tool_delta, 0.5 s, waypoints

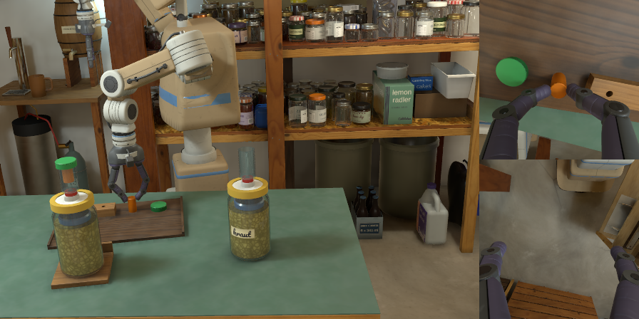R -557 370 2091, 0 100 0, 20 0 -98, 126, tips 0 -74 146, 0 74 147. L -319 615 1403, 0 100 -1, -94 -1 -35, 17, tips 0 17 146, 0 -17 146. Base. Camera 668, -2 35 94, 100 5 0

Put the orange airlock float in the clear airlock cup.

R500500500500500500500 L521493440500500500485t500493498i500511496 B500500500
